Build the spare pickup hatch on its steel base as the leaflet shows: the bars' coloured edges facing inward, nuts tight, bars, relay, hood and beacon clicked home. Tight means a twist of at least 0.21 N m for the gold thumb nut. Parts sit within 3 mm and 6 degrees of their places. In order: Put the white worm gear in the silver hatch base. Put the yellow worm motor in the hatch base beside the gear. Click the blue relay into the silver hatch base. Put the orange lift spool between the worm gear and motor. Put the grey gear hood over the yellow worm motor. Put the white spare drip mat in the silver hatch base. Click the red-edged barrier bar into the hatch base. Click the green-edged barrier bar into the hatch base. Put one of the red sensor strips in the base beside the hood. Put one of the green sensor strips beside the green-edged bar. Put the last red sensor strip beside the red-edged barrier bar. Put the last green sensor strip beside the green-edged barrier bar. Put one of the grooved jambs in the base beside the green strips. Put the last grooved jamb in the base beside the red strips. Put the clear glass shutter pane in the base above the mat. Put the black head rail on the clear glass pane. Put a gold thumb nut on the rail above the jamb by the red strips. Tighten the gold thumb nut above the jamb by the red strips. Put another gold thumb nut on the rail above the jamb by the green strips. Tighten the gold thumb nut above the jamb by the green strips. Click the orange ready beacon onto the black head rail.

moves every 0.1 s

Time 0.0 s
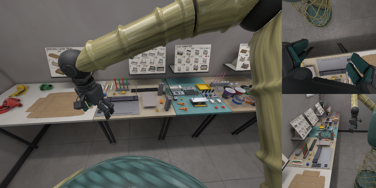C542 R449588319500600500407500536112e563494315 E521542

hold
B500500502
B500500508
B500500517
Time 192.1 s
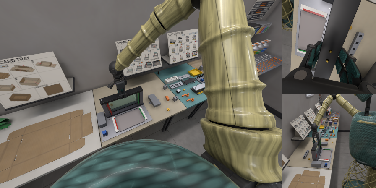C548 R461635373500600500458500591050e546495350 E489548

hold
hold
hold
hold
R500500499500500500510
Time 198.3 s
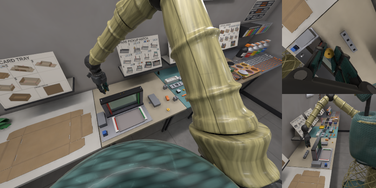C548 R427626375499600500554500584025e515496344 E489548

R501484442499529500500e501472477
R501496448499523500500e499482484
R501501461499515500500e496488487
R501502480499507500500
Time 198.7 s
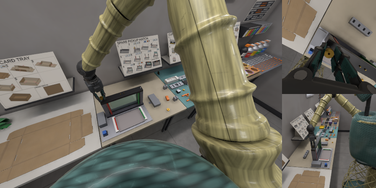C548 R427624355499600500577500564025e514486335 E489548

R500501493
hold
hold
hold
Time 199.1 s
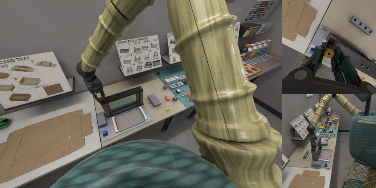C548 R427625355499600499577501564025e514486335 E489548

Re508507510
Re516515520
Re520520525
R500500501e521522526
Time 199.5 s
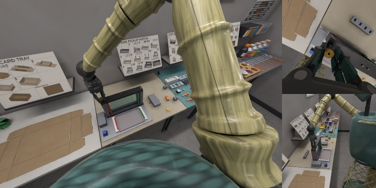C548 R427625355499600500577501564025e520491342 E489548

Re520524525
Re520526524
R499500499e519528524
Re519530524
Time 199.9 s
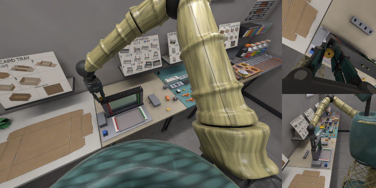C548 R427624355500600500577501564025e529502353 E489548

Re518531523
Re517533522
Re516535521
R499500499e515537520
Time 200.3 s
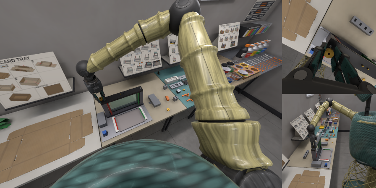C548 R427625355500600500577501564025e536517363 E489548

Re514538518
R500500500e511532514
Re505517507
hold
